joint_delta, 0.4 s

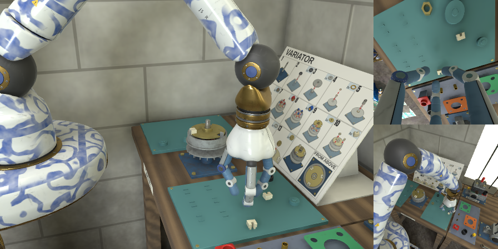R joints 7 39 -23 104 22 42 9, 479 -192 873, -1 0 -100, 63 -77 -1, 29, tips 0 -22 147, 19 11 146, -19 12 146. Torso joints 544. Base. Camera 205 -702 1265, 26 88 -40, 96 -29 0

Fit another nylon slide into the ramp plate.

R572537543458478485351501t500501500i499500500m500500500 B500500500
